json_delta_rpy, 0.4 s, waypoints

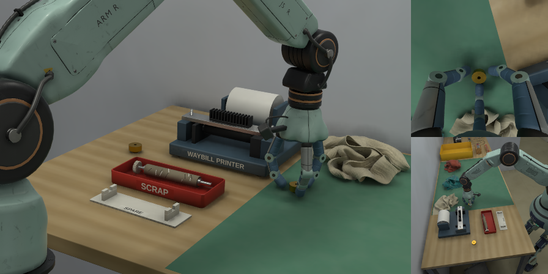R 440 -355 18, -2 1 -100, 96 29 -1, 38, tips 0 -27 147, 23 13 147, -23 13 147. Base. Camera -737 -372 519, 93 15 -34, 17 -98 4

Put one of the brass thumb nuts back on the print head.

{"arm": {"position": {"x": 0.0, "y": -0.2, "z": 0.1}, "rotation": {"roll": 0.0, "pitch": 0.0, "yaw": 0.9}, "grip": 0.17, "thumb": {"thumb_x": 0.0, "thumb_y": 8.8, "thumb_z": 0.0}, "index": {"index_x": -6.0, "index_y": -3.1, "index_z": 0.1}, "middle": {"middle_x": 7.0, "middle_y": -4.1, "middle_z": 0.1}}, "base": {"forward": -0.2, "left": 0.0, "turn_left": 0.0}}
